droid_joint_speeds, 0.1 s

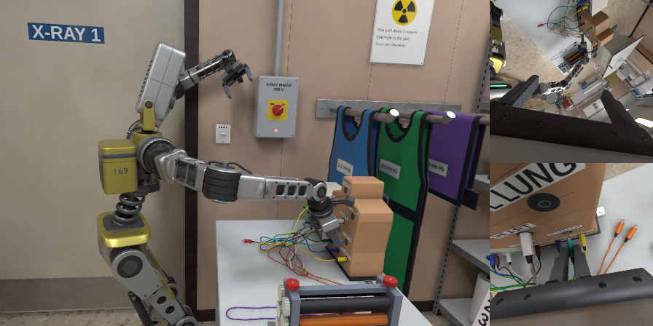R joints 107 82 -117 86 -90 49 -150, 501 -522 934, 52 -2 -85, -37 -91 -21, 11. L joints 143 19 -118 48 0 94 -111, 438 46 1391, -10 -78 -62, 51 -58 64, 110. Torso joints 398. Base. Camera -197 -1172 1385, 47 85 -23, 88 -48 4

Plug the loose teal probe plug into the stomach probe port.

[-0.03, -0.06, 0.01, -0.12, 0.08, -0.01, -0.08, 1.00, 0.01, 0.00, 0.00, 0.01, 0.00, 0.00, 0.00, 0.00, 0.000, 0.000, 0.000, 0.00]
